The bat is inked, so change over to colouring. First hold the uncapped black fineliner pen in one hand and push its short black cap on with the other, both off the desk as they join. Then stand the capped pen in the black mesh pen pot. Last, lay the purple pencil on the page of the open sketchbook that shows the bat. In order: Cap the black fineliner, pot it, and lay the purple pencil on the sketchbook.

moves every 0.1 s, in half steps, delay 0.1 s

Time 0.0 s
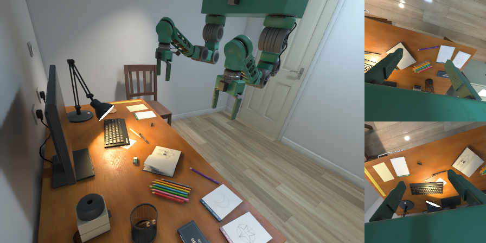C528 R481564499500600500553500415104e537533568 L553573416500600500553500415104e610546482

hold
R500502500 L500502500
R500510500e500510500 L500510500e500510500
R500522500e500522500 L500522500e500522500
R500536500e500536500 L500536500e500534500
R500544500e500544500 L500544500e500544500
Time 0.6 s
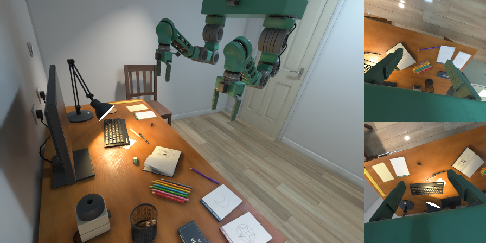C528 R481567499500600500553500415104e537537568 L553576416500600500553500415104e610550482

R500554500e500552500 L500554500e500552500
R500558500e501556501 L500558500e500558500
R500558500e501554501 L500556500e500556500
R500550500e500550500 L500548500e500550500
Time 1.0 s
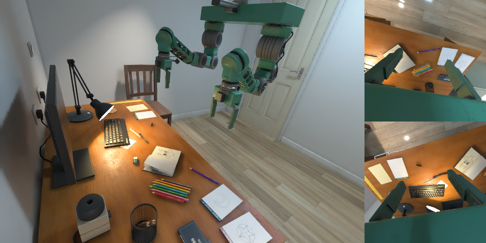C528 R481577499500600500553500415104e537547568 L553587416500600500553500415104e610560482

R500546500e500548500 L500546500e500546500
R500544500e500546500 L500546500e500546500
R500546500e500546500 L500548500e500548500
R500546500e500548500 L500548500e500548500
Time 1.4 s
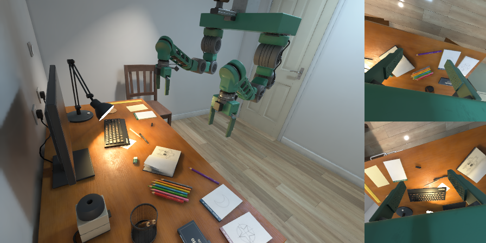C528 R481587499500600500553500415104e537557568 L553596416500600500553500415104e610570482

R500548500e500550500 L500548500e500548500
R500548500e500548500 L500546500e500546500
R500546500e500546500 L500546500e500546500
R500546500e500544500 L500546500e500546500
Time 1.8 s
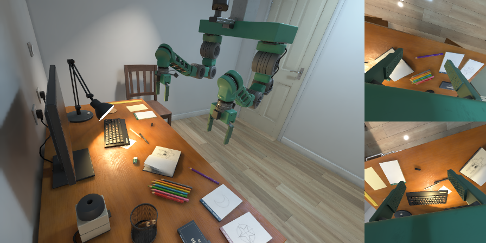C528 R481596499500600500553500415104e537566568 L553606416500600500553500415104e610579482

R500544500e500544500 L500544500e500544500
R500546500e500544500 L500544500e500544500
R500544500e500544500 L500544500e500544500
R500544500e500544500 L500546500e500544500
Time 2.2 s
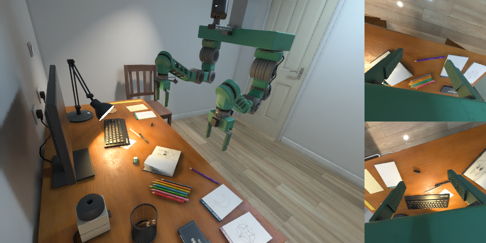C528 R481605499500600500553500415104e537575568 L553615416500600500553500415104e610588482

R500542500e500544500 L500544500e500544500
R500540500e500542500 L500540500e500542500
R500534500e500536497 L500532500e500536497
R500522500e500526497 L500522500e500526497
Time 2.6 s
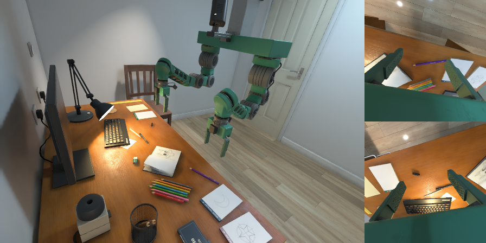C528 R481614499500600500553500415104e537583568 L553623416500600500553500415104e610596482

R500510500 Le500512500
hold
hold
Re501502499 Le501502499
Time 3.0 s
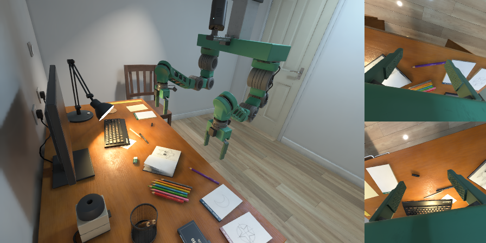C528 R481615499500600500553500415104e537585568 L553625416500600500553500415104e610598482

L500502500
hold
R497504503503498503460 L490502504497506497460
R493510507508492506460 L468504513490516493460
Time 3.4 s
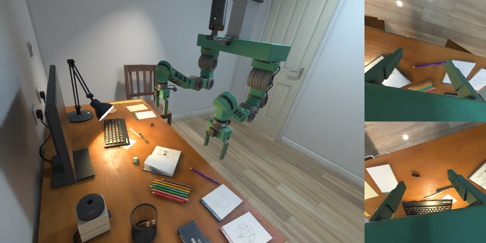C528 R481616499500600500553500415104e537585568 L553625416500600500552500415104e609598482

R485516511515484508460e500500492 L442508526482528487460
R477522516522476509500e499496487 L418510538477540481500
R474526519524470511460e499498487 L402510545475548476460
R472528520525466509460 L396508547478550477460
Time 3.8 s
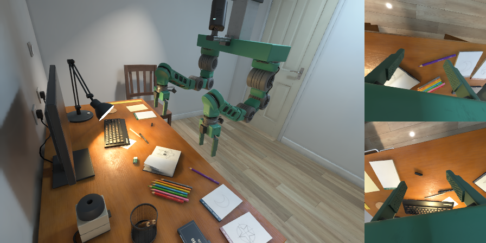C528 R478619502494599511562513423089e537584566 L541627421509599486532484407089e603599483

R474530519521464505460 L399510547483548475460
R477530516517462501460 L399510547487548477460
R478528515511460498460 L396510550492548477460
R481528512507460493465 L396510553498548480463
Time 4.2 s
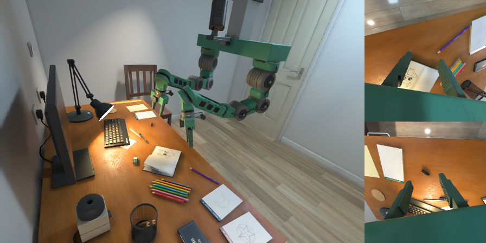C528 R473625505487597522579524443053e536585565 L520629430519594471496471404053e590596484

R484526509502460490500 L395512554504548480500
R487524507496460487500 L393512556510546485500e419466501
R487520504491462484500 L392512557517546489500e422462501
R489518502488464484500e494504508 L389514560526548498500e428468499
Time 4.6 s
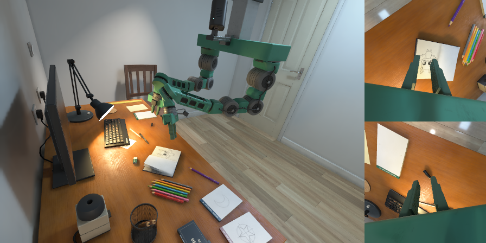C528 R470630507488598519593518468023e536587568 L499631441521592467463477410021e574589485

R491520503486464485500 L387516561532548503500
R493520501486462485500 L387516564538548508500
R491522503485462487500 L390516564539548516500
R490528501486464488500 L392518563539548518500
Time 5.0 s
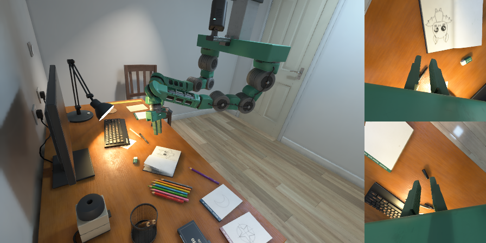C528 R468633507494599509599507488023e535588570 L480633452513597480438492422021e563584484

R494534503488472492500 L409524552532540517500
R497534500493484496500 L442534532519524512500
R500528500 L476536512510510507500
L496526501
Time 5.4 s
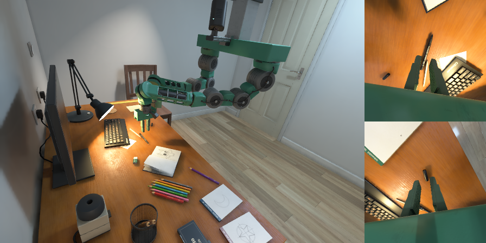C528 R467639507500600500600500508023e534591572 L462638463501600498420500440021e554580482

hold
hold
hold
hold
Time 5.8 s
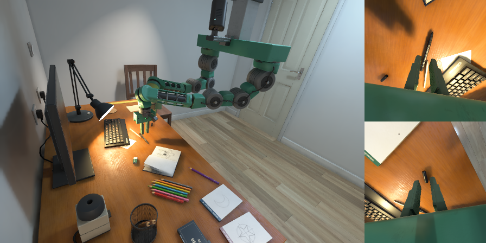C528 R467641507500600500600500508023e534592572 L462641463500600500419500441021e554582482

hold
R499526499500502500500 L496524498
R497552497 L493550498
R499562499500502500500 L496560501
R499548499500502500477 L499548501500500500479
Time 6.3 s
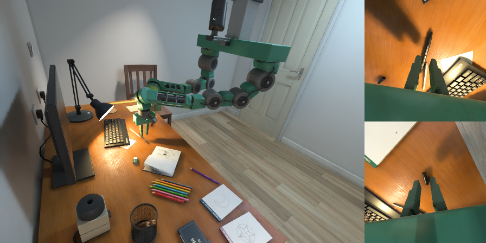C528 R467646507500600501600500507023e534594572 L461646463500600500419500441021e554583482

R500530500e501520501 L497528500e499498499
R500516500 L499516499
hold
hold
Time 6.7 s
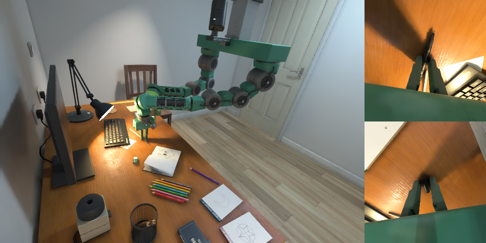C528 R466652507500600500600500506019e534597572 L460652463500600500419500441010e553583482

hold
hold
hold
hold
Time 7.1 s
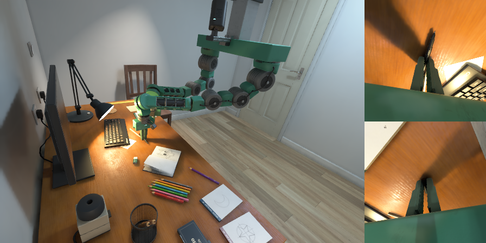C528 R466653507500600501600500506010e534598572 L460652463500600500419500441008e553583482

hold
R500476500 L501476501500502500500
R499448499497494500500 L504448504501506501500
R490422490493478498500 L506420516506522503500
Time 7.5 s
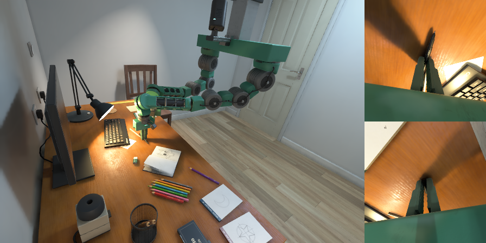C528 R467650507500600500600500506009e534596572 L461650463500600500419500442008e554583482

R485416484489462497500 L515414527511538503500
R481424477485450498500 L521424538514552506500
R480438475483444499500 L525440542515560508500
R481454477482440501500 L527456546515564510500
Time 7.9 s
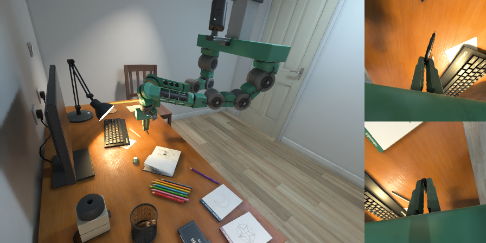C528 R463635503502600492594500533009e530590571 L464634468497600507406499466008e559582483

R480458475480442502500 L527460546517564512500
R477460475480442505500 L527460546515564513500
R480462475480442508500 L525462545514562515500
R480462475478442509500 L525462545514562517500
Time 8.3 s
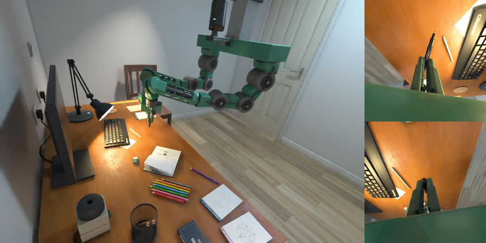C528 R460626499506598481574509567009e526586569 L469626477494598519401492509008e564583484

R480464475478442509500e480476496 L525462545513560520500e515504502
R478462474477442510500e487484498 L525460545513560523500e530500505
R477460475477444513500e487494498 L525462545512560524500e531496507
R478460477477444516500 L527462543510560526500
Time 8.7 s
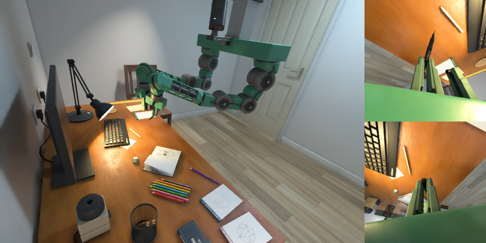C528 R455619494509595469541525588009e522583568 L474618486490595531415476546008e570584485

R480462475477444516500 L525462545510560526500
R480460475477446519500 L524460543510558529500
R481460477475446520500 L523460542509558530500
R494462481475450520500 L514462539509554530500
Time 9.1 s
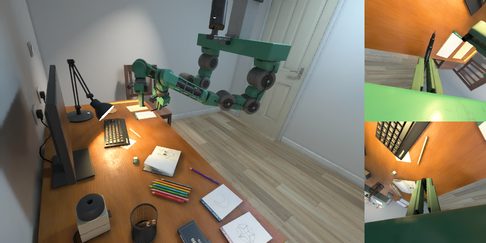C528 R452612489512591460508540591009e518581568 L478612494487591540441461571008e574584486

R508468488478456518500e494516503 L499464531507548529500e503496500
R521478497485472514500e507526507 L482478516505530520500e490488498
R528490504494488505500e517524509 L473490500503512509500e480484496
R521496505e515508508 L479496495e482486495
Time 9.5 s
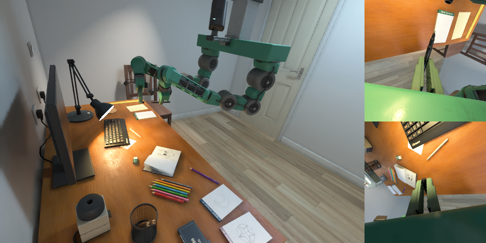C528 R453605487514586451475551582009e519583569 L478605500485586549475449582008e574582486

R508502503e506502503 Le492496497
Re500500500
hold
hold
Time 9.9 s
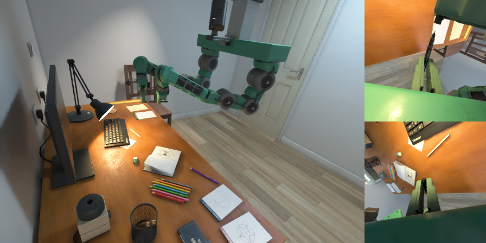C528 R455605487515586451475552582009e519584569 L476605499485586549475448582008e573582486

R507498502
R515498505
R527500508
R531502510
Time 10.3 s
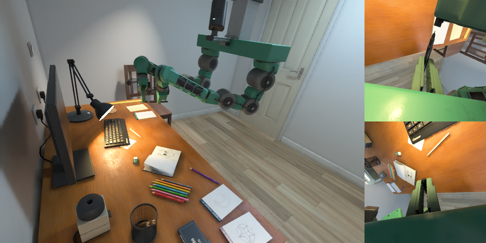C528 R457605488515586450475552582009e521585570 L476605499485586549475449582008e573582486

R534500510
R531500510
R527500508
R522500506
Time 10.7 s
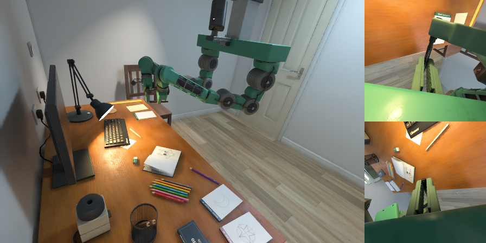C528 R463605490514586450475552582009e526587572 L476605500485586549475448582008e573582486

R520500506
R520500504
R518500502 L493500493
hold
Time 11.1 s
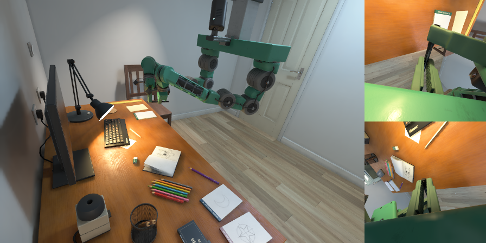C528 R465605491512586450475551582009e527589573 L477605500487585550475448582008e574582486

hold
R502498496
R490498493
R488498492
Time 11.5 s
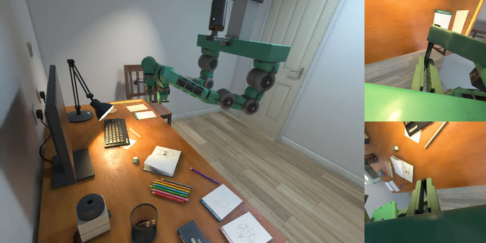C528 R465605490514586450475551582009e526588572 L477605500486586550475448582008e573582486

hold
hold
hold
L501500499500500500518
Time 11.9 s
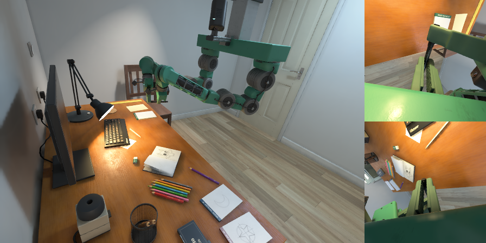C528 R464605490515586451475552582009e525587572 L476605499485586549475449582008e573582486

R496500501 L500500500
hold
hold
hold
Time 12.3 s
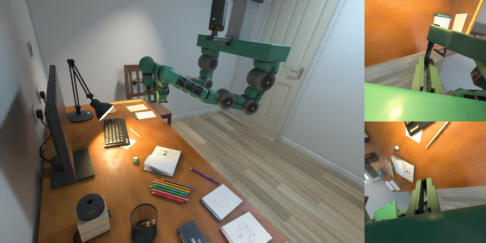C528 R463605490515586451475552582009e525587572 L476605499485586549475449582012e573582486

hold
hold
hold
L506492495
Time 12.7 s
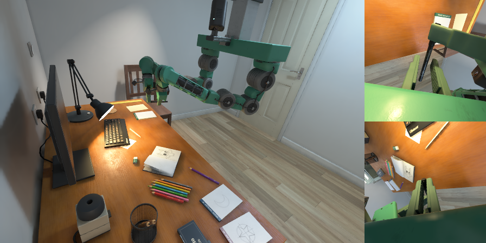C528 R463605490515586451475552582009e525587572 L476605499485586549475449582026e573582486

L512474486
R487498498501500504500 L521466464499500499500
R463492493501502513500 L529472435496500498500
R444488495500504530500 L533496409492500497500
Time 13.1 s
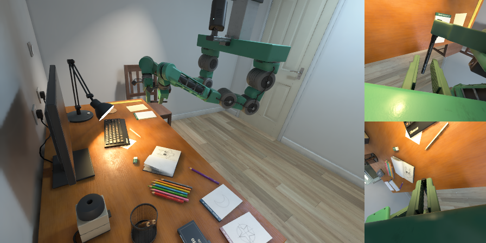C528 R460605490512586451474550582009e524587571 L480600493485586548475450583026e575579484

R436488502501508548500 L532518394487500495500
R440490509502510561500 L529536391485502495500
R443488512503512565500 L529542391485502495500
R443484512503512565500 L528542389485500495500
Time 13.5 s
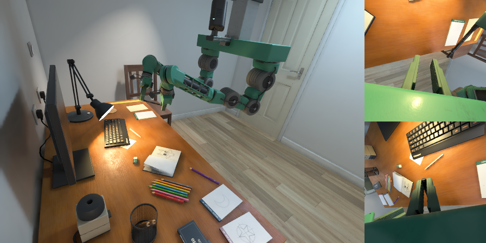C528 R448603490477585452462537585009e529592573 L486605472488591540474458587026e577577479

R443482512502512567500 L527542388485498495500
R446482512502512567500 L527542388485500495500
R447480514503512565500 L528542389485500495500
R447478514505512567500 L526538396486500497500
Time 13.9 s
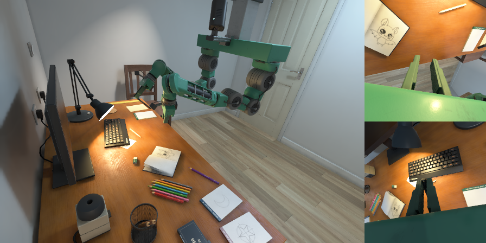C528 R439600493443570456457520588009e536598576 L491613452491594533473466590026e578577474

R449476512503512565500 L520530413489500497500
R451476512503512565500 L513522441492500497500
R453472514502512567500
R458474514502512561500
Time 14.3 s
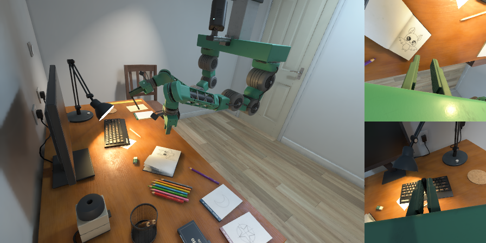C528 R427594495413534465461496592009e544608581 L494618437493596526472473592026e578576469

R467480512501510551500 L500500500
R479486506501506537500
R490494501
hold
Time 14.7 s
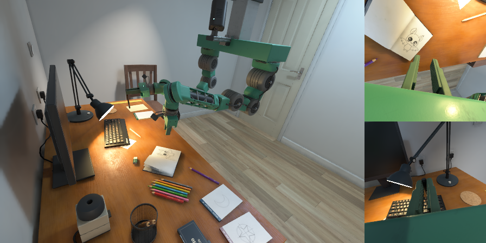C528 R423591497406511469468486594009e545613582 L494618436493596526472473592026e578576469

hold
hold
B500504504
B500515514
B500530529
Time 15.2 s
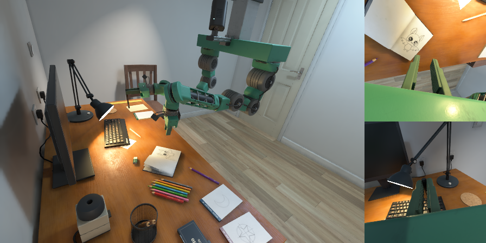C528 R424591493406510467466486593009e546613579 L497618434492596526471473592026e580576467

B501544542
B502554551
B503557554
B504553551
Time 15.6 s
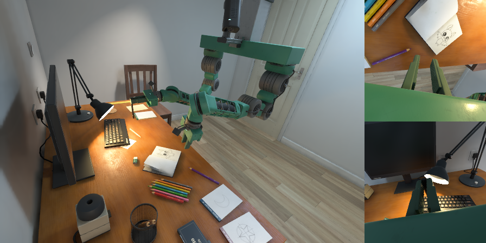C528 R445591451412511455453486587009e553613554 L526618402489596524458473587026e603576448

B503544543
B502531531
B501515515
B503508509
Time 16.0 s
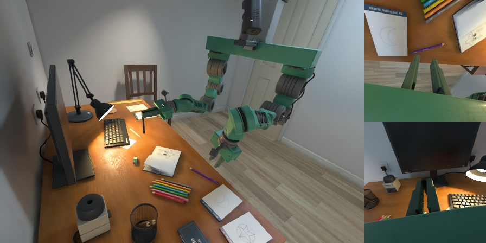C528 R463591424416511446445486583009e559613538 L548618383486596523450473582026e619576437

B507516517
B511531533
B515545547
B518552554
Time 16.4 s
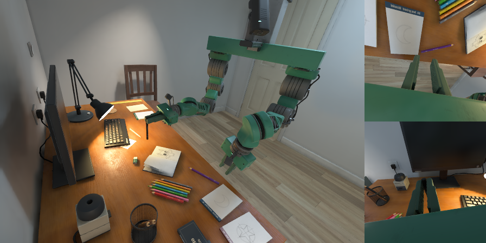C528 R476591401422511439438486577009e563613522 L564618368484596522443473578026e631576427

L500500500 B519553555
B516548549
B513538539
B508524525
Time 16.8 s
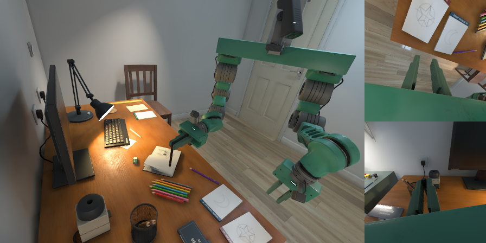C528 R505591363431511428428486568009e573613496 L597618343481596519432473568026e655576412

hold
hold
hold
hold
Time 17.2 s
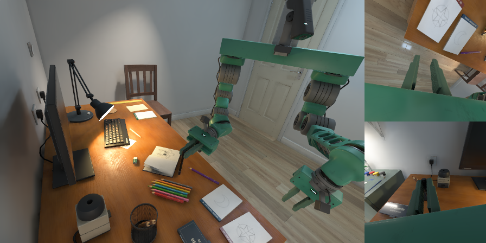C528 R508591360432511427426486566009e574613493 L599618342481596519431473567026e657576410

hold
hold
hold
hold
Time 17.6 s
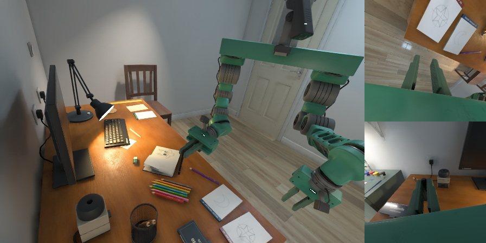C528 R508591360432511427426486566009e574613494 L600618342481596519431473567026e657576410

hold
hold
hold
R490496477
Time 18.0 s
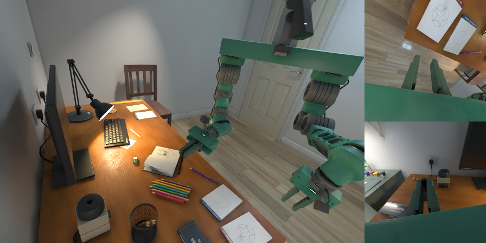C528 R508591360432511427426486566009e574613493 L600618342481596519431473567026e657576410

R476494451
R463488422
R457488406
R453488402
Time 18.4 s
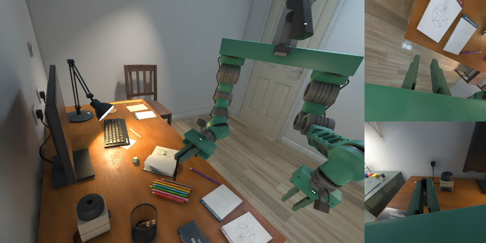C528 R503589349432510427427486566009e572610485 L600618342481596519431473567026e657576410

R451494406500500500500
R451500418
R452510427
R458514443
